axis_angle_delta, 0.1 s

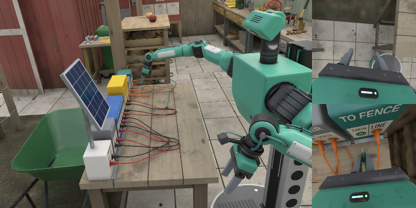R 587 -819 910, 40 -6 -91, -13 -99 1, 13. L 398 447 1034, 41 -10 -91, -25 -97 0, 66. Base. Camera 647 1037 1610, -8 -90 -44, -99 12 -8

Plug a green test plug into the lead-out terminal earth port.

right position: 1.4 -0.2 -0.3; rotation: -0.70 -0.59 -0.41 0.3; gripper: 0.0
left position: -0.2 0.0 0.1; rotation: -0.67 -0.74 -0.02 0.1
base: 0.0 0.0 0.0
